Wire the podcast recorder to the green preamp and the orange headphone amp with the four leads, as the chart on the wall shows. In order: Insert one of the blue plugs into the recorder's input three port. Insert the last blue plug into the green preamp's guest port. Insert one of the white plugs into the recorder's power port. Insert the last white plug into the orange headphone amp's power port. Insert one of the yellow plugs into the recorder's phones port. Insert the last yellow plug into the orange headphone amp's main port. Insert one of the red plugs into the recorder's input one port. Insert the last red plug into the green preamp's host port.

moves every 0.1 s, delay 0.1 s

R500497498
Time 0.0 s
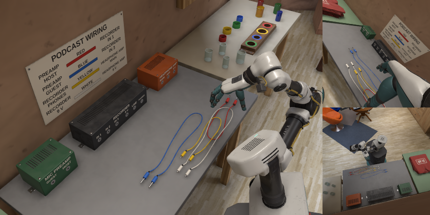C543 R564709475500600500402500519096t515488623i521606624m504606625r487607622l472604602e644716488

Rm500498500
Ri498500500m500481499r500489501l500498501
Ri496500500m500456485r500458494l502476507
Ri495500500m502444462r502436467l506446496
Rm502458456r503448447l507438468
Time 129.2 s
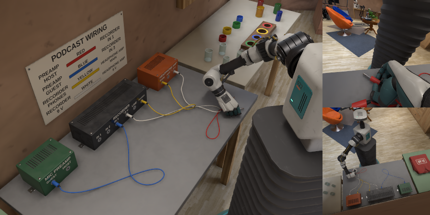C543 R593782545539590519545500411003t518533605i519558607m507544572r490540563l479539558e617690548

Rt500502500m500500497r500500497l501501498
Rm500500497l501501498
Rt500502499m500500497r500500497l501501498
R500498499t500504498i501494497m500500497l500500498
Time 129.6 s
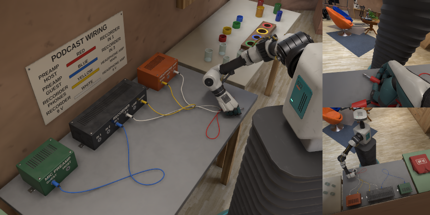C543 R593782545539590519545500411003t518533606i519559608m507544569r490540561l479540555e617690548

R500491499i501493497m500500497r500501497l500500498
R499480499t500502499i501495498m500500497l500500498
R487468500501494500500m500500497r500501498l500500498
R472461502502486499500m500501498l500501498
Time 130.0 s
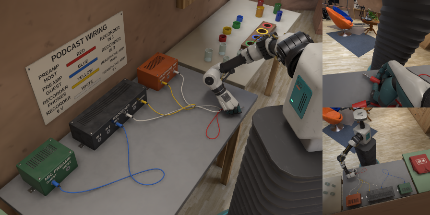C543 R593777545539590520546500411003t518533606i518559608m507544565r490541558l479540553e616683551

R460464505503479501500r499501499
R455473507504475504500l500501499
R456484508504473507500t500503498r500501499
R459492509505473508500t500502499r500501499
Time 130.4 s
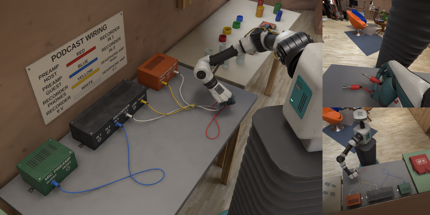C543 R576764548527590534570506429003t518533606i519559608m507545563r490542557l478542551e607682552

R462498509505473508500t500502498
R464500509505474508500
R470500507505479507500t501503498i501494497
R478500505504485505500t501504498i501493497
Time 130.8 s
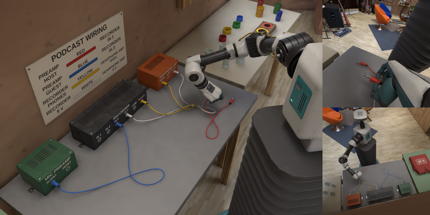C543 R560764553502589545590518460003t518533606i519559608m507545563r490543556l478542551e604688548

R487500502502491503500i501492496
Rt500502499i500495498m500501499
hold
hold
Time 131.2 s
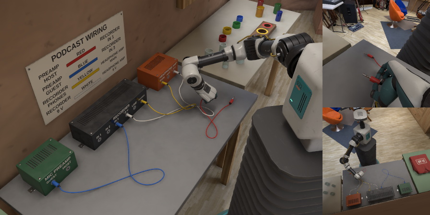C543 R555764554494588547593523470004t518533606i518559608m507545563r490543556l478542551e603689548

Ri501495497
hold
B503502505
B508506518
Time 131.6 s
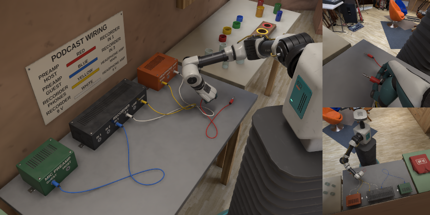C543 R555764554494588547593523470004t518533606i518559608m507546562r490543556l478542551e602689547

B516511534
B523516549
B529520560
B532524568
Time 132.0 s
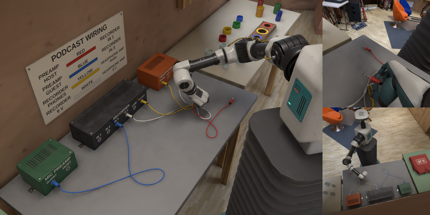C543 R536764540488588546595523481004t518533606i518559608m507546562r490543556l478542551e580690536

B534526573
B533525572
B531523567
B528520560
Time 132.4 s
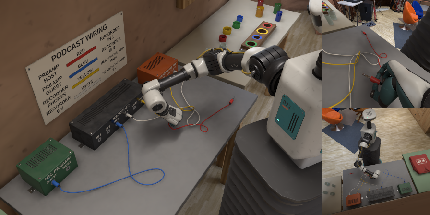C543 R503764506479588543597522501004t518533606i518559608m507546562r490543556l478542551e547689512

B523516549
B516512535
B508506517
hold
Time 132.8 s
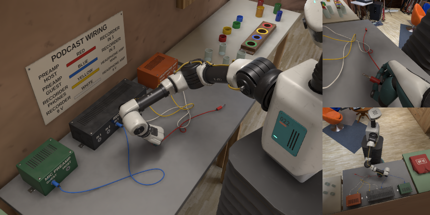C543 R486764481474588540597522514004t518533606i518559608m507546562r490543556l478542551e533689497

hold
hold
hold
hold
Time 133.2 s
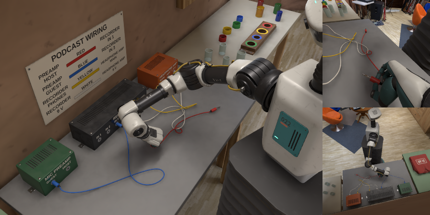C543 R487764483474588540596523513004t518533606i518559608m507546562r490543556l478542551e533689498

hold
hold
hold
R499499500500499500500
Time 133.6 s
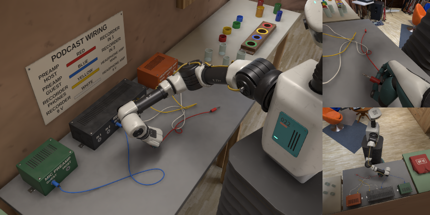C543 R487764482474588540596523514004t518533606i518559608m507546562r490543556l478542551e533689498

R493499498499495501500
R484499496498489503500
R471500494497482505500
R461500493496476506500
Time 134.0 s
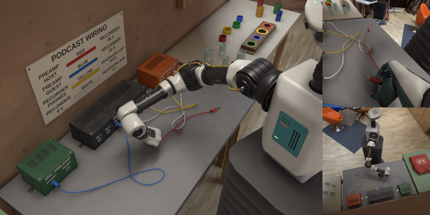C543 R480765481465588533593527527004t518533606i518559608m507546562r490543556l478542551e532690497

R455501492495472507500i501494497
R454502491495471507500t501503498i501493496
R454504490496471507500t501504498i502492496
R455506491496472507500t501505497i502491495
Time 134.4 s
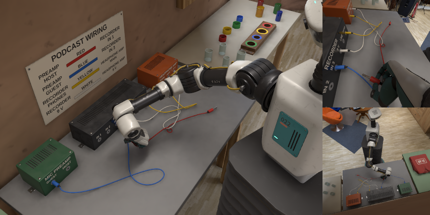C543 R463766478450586513576536555004t518533606i518558608m507546562r490543556l478542551e530692494

R459510496497478506500t501508496i502490495
R464514501498484505500t501509495i502489494
R475514504t501509496
R486510505500497502500
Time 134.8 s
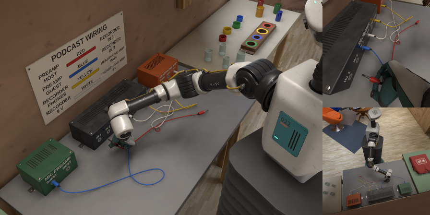C543 R446771476443582494554543572003t518534605i520558608m507546562r490543556l478542551e528696488

R495504503
R500501500500500500500t501506498i499492496
Rt501503499i499494498
R501498499
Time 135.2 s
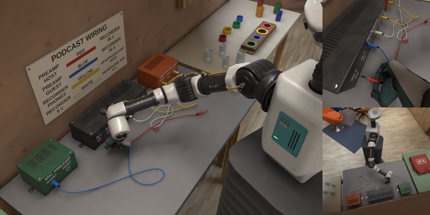C543 R444773477443582493553543573003t517534606i519558609m507546562r490543556l478542551e527697487

hold
R498498501500500501500t501504498i501493496
R494497502501499502500
R492497503
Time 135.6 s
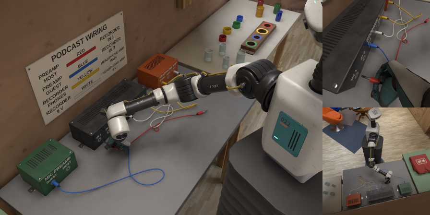C543 R443773478442581493552544573003t517534606i519558609m507546562r490543556l478542551e527697487

R493498503
R495498503
R495498503
R496498503
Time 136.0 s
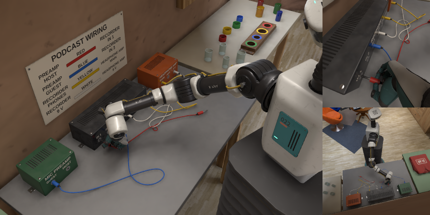C543 R440773480442581493552544573003t517534606i519558609m507546562r490543556l478542551e526697486

R498498501
hold
hold
hold
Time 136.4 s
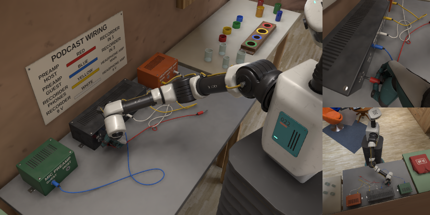C543 R439773480441581493552544573003t517534606i519558609m507546562r490543556l478542551e525697485

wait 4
Rt501507497i501490495m500499501r500500501l500500501
R500498500t502511494i502486492
R498498502t502512494
R496498502i503486492r500500499
R495497502l500500499
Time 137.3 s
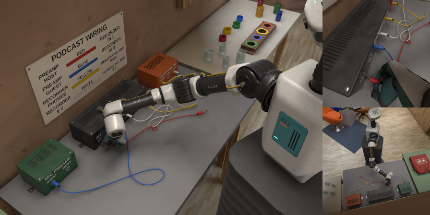C543 R438773481442581493552544573002t516534605i518558609m507545563r490543556l478542552e525697485

R494497503t503513494i503485491
R494497504t503515492i504483489
R493498504t504518490i505481487r500501500
R492497504t504520488i505479485
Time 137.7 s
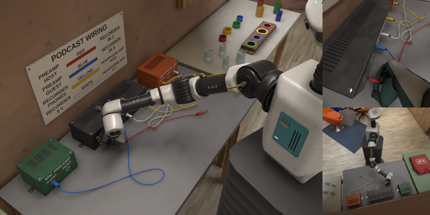C543 R437773482442581493552544573002t516535605i518558608m507545563r490543556l478542551e524697484

R492497504t505522486i506477483
R491497505t505524484i506475481
R490496506t506524485m500501499
R489496507
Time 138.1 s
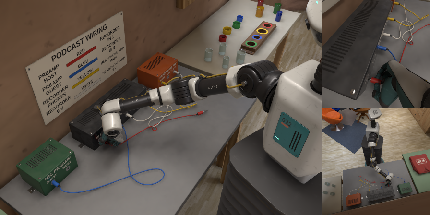C543 R436773483442581493553544573001t514535605i518558608m507545563r490543556l478542551e522697482

R488496507
R488496507
R490495506
R491495506
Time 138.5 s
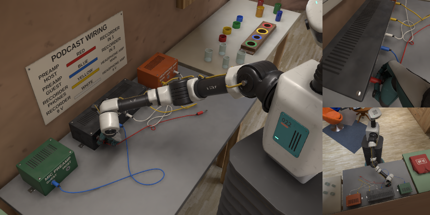C543 R434773484442581493553544573001t514536605i518558608m507546562r490543556l478542551e521696481

hold
hold
R495496504
R498497502t506517491i504481488m500499503r500499502l501500501
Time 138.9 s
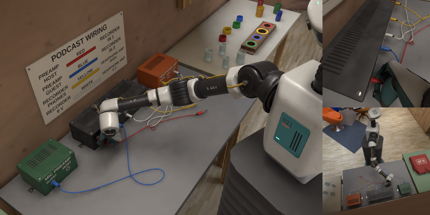C543 R433773484442581494553544573001t513536605i518558608m507546562r490543556l478542551e521697481

R499498501t505504498i501496496m500499506r500499503l501498505
R501497500t504494501i499507499m500498509r500498508l501499505
R505490498t504492502i499508500m500500507r500498507l501498507
R511481494t503491502i499508500m500501504r500498506
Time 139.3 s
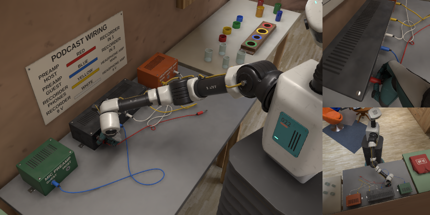C543 R434771484441581494552544573010t517529606i518565608m507544571r490541564l479539557e522696483

R525472487500501500500t501496501i500504500m500500502r500499503
R538469483501504499500t500499500i500501500m500499503
R548479489502512497500i500499500
R552491499503521495500
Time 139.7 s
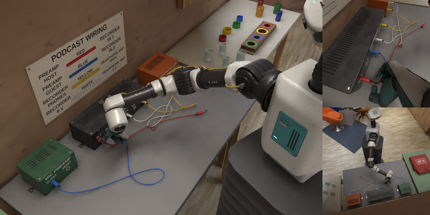C543 R450762479443582502561541568013t518527607i517567608m507543574r490540566l479539559e527689494

R553498505504525495500t500501500
R549499505504525495500
R538499504503520496500
R527499503502514497500
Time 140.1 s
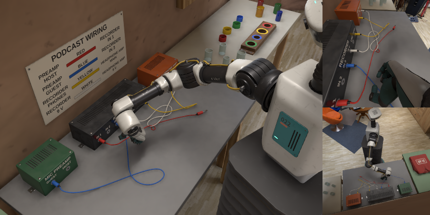C543 R468762482451584522581534548012t518528607i517566607m507543575r490540566l479539559e530686498

R514499501501507498500t499500500
R506499500501503499500
hold
hold
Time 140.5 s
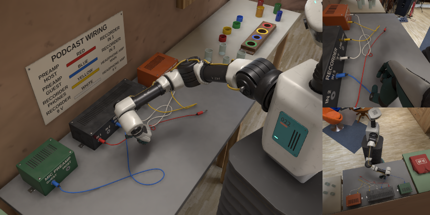C543 R471762483453585525583533544012t517528607i517566607m507543575r490540566l479539559e531686498

R500498499
B497499495
B490496481
B480492463
B474490453
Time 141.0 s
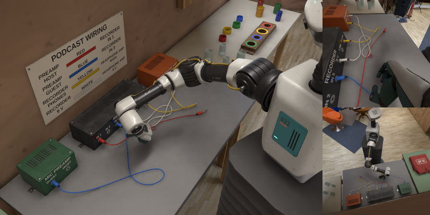C543 R477762492455585528586532540012t517528607i517566607m507543575r490540566l479539559e538686505

B476491456
B483494470
hold
hold
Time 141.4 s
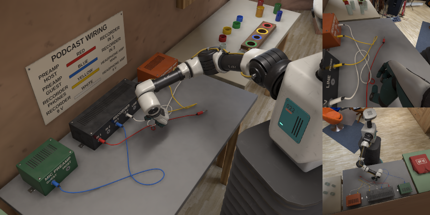C543 R493762512457585531589534532012t517528607i517566607m507543575r490540566l479539559e553686517

hold
hold
hold
hold
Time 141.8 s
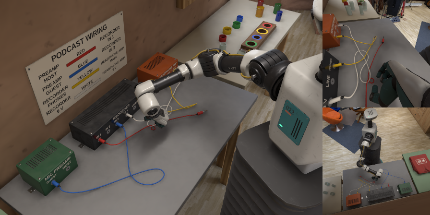C543 R490762509457585532589533532012t517528607i517566607m507543575r490540566l479539559e552686516

hold
hold
hold
hold
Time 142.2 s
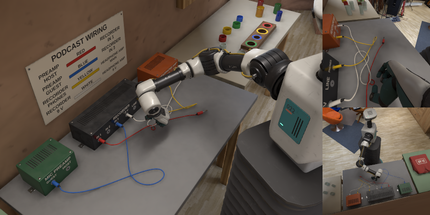C543 R491762510457585532589533532012t517528607i517566607m507543575r490540566l479539559e552686517

R504499501500504499500
R509499504499509497500
R515499508499515495500
R519499511498520494500
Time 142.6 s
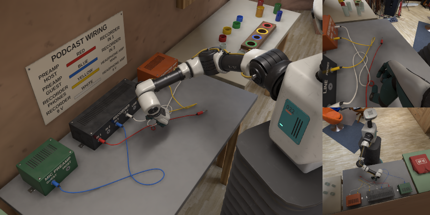C543 R494762512464587535593530521012t517528607i517566608m507543575r490540566l479539559e552685517

R523499513498523493500
R524499514498525492500
R525499514498525491500
R525499514498526491500
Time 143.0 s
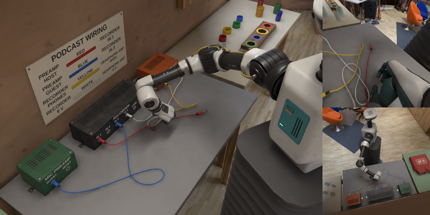C543 R505762518488590541597519487012t517528607i517566607m507543575r490540566l479539559e552683518

R525499514499526491500
R526499514499526491500
R527500514499526492500
R528501515499526493500
